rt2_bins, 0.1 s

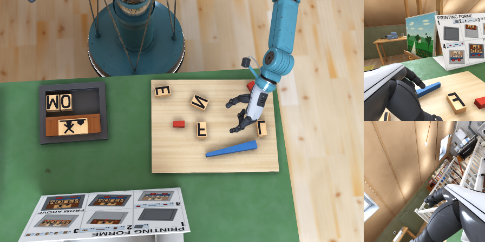R 550 -9 529, 63 77 1, 77 -63 1, 96, tips 15 -12 123, 21 106 124, 4 106 125. L 410 550 93, 36 -50 -79, -85 -52 -7, 44, tips 15 -6 125, 15 -88 126, 7 -43 74. Base. Camera 906 518 1492, -29 -7 -96, -42 91 6

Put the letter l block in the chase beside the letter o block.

0 128 128 128 128 128 128 0 128 128 128 128 128 128 128 128 128 122 147 124 127 130 128 137 128 128 128 128 128 128 128 128 128 128 128 128
